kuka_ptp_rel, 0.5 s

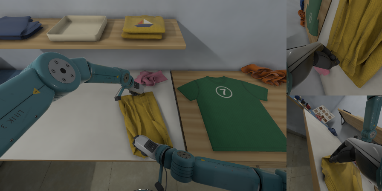R joints 26 34 -78 116 -17 -36 52, 330 27 32, 28 32 -91, 58 69 42, 0, tips 14 42 126, 17 54 126, 3 49 127. L joints 91 -4 -148 45 -36 18 114, 627 57 34, 39 30 -87, -16 95 26, 0, tips 13 -49 122, 22 -47 124, 4 -52 126. Torso joints 352. Base. Head 0 50. Camera 130 0 604, 65 0 -76, 0 -100 0

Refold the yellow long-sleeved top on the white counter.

R: PTP_REL {A1 0.02, A2 0.03, A3 0.00, A4 0.09, A5 0.02, A6 -0.06, A7 -0.01}
R: GRIP(0.3)
L: PTP_REL {A1 -0.76, A2 6.76, A3 10.56, A4 3.02, A5 -6.33, A6 2.01, A7 -1.14}
L: GRIP(26.1)
L: SET_thumb({thumb_x -0.1, thumb_y 26.6, thumb_z 4.6})
L: SET_index({index_x 0.3, index_y -24.0, index_z 2.5})
L: SET_middle({middle_x -0.7, middle_y -20.6, middle_z 2.6})
